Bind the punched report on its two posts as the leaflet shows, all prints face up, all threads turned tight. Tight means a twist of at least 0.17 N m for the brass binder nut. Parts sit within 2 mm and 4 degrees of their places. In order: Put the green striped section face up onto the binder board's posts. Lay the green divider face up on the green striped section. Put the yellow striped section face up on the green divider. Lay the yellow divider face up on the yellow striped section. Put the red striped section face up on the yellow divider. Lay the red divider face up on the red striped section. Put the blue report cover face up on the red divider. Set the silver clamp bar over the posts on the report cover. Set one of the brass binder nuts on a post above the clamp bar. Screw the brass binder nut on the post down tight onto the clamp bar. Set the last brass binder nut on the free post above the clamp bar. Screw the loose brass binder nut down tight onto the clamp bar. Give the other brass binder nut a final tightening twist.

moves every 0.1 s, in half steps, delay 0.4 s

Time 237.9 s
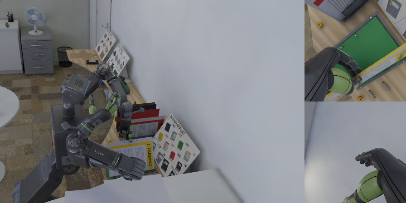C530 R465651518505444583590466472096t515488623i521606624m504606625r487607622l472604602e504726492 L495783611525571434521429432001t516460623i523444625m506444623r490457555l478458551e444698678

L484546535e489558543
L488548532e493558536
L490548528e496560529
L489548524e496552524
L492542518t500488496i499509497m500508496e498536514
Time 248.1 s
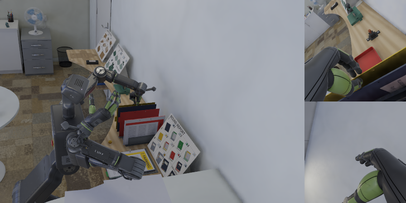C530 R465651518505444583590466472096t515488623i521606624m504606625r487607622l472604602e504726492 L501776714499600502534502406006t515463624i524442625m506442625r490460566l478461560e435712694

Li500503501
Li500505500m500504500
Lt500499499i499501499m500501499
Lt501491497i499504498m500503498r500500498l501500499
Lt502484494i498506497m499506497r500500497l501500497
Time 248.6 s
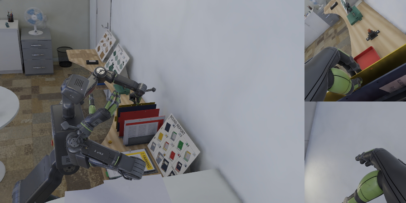C530 R465651518505444583590466472096t515488623i521606624m504606625r487607622l472604602e504726492 L501778714499600502534502406001t515461624i524445625m506445625r490460566l478461559e435713695

Lt502483493i498508497m499507496r500500497
Lm499508496r500500497l501500497
Li498509497r500500497
Lr500500497l500500498
Lr500500497l500500498
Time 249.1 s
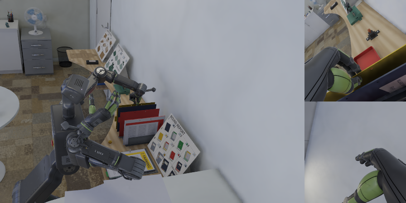C530 R465651518505444583590466472096t515488623i521606624m504606625r487607622l472604602e504726492 L501778714499600502534502406000t515459624i524447625m506447625r490460564l479460558e435713695

L498494499
L498476499r500499497l500499498
L498452499498500499500
L496430498496500498500
L494416499r500499498l500499498
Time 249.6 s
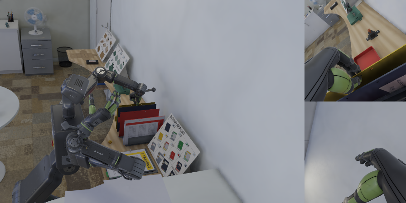C530 R465651518505444583590466472096t515488623i521606624m504606625r487607622l472604602e504726492 L501778714499600502534502406000t515459623i523447625m506447624r490460560l479460554e435713695

L488410497497500501500
L482410492497500501500
L469410486t501484494r499498499
L455408482
L447408481
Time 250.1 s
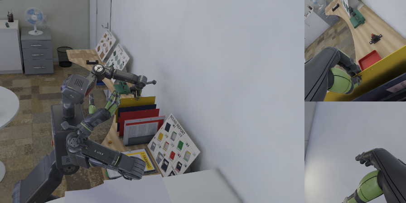C530 R465651518505444583590466472096t515488623i521606624m504606625r487607622l472604602e504726492 L501761714500600501534501406000t515459623i523448625m506447624r490459557l478459551e433708693

L448408479e460462491
L451408478e462454483
L454414471496500498500e462446472
L463438446488500497500e465450467
L472466420483500494500e474462471
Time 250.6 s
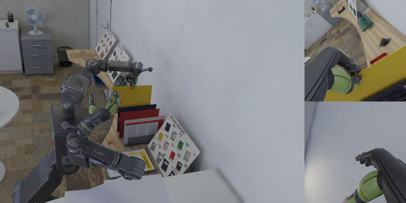C530 R465651518505444583590466472096t515488623i521606624m504606625r487607622l472604602e504726492 L491736710500600500534500406000t515459623i523447625m506447625r490457556l478458551e424698692

L481486406479500493500e480476482
L488498400475500491500e487486490
L490504399473500492500e492492494
L491506402475500493500e495494498
L493510403475500491500e496496498
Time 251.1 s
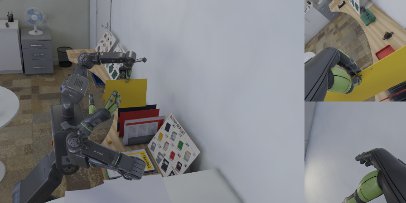C530 R465651518505444583590466472096t515488623i521606624m504606625r487607622l472604602e504726492 L481720694504600491534490407000t515459624i523447625m506447625r490457556l478458551e414686685

L497520404475500491500e498500499
L505544417477500492500e506508505
L512566429479500493500e515514511
L518578436481500494500e521516512
L521582439483500494500e526518510
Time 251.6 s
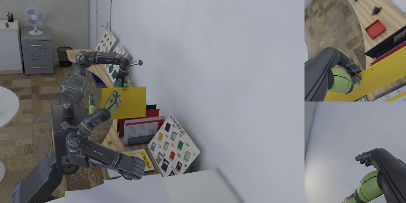C530 R465651518505444583590466472096t515488623i521606624m504606625r487607622l472604602e504726492 L480722666512594469533467412000t515459624i523448625m506447625r490457556l478458551e412683683

L520584441483500494500e531520509
L518582440484500493500e534520507
L518580440484500493500e538520504
L519580438483500494500m500507497e542520499
L518582440484500493500e545522496
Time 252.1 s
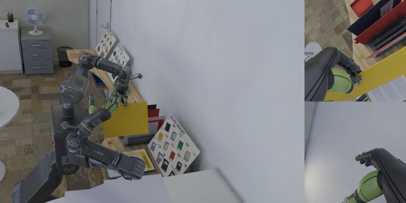C530 R465651518505444583590466472096t515488623i521606624m504606625r487607622l472604602e504726492 L484741646517587453530450419000t515459624i523448625m506447625r490457556l478458551e416686685

L517580442484500493500e548524495
L516574446485500493500e549524493
L515566452487500494500e546524490
L510550463489500495500e535520491
L506530476493500497500e522514495
